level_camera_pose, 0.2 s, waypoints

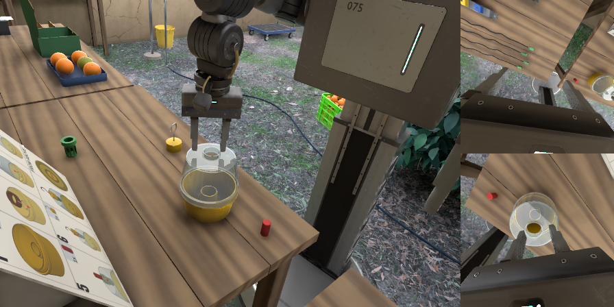R -12 349 547, 0 100 0, -100 0 -7, 47. L 255 180 178, 0 100 0, -74 0 67, 110. Base. Camera 1340, 5 56 83, 100 -9 0
R497587387500600500400500493047 L564545294500600500426500567110 B500500500

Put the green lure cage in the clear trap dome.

R489582389500600500400500494056 L564545295 B501500500
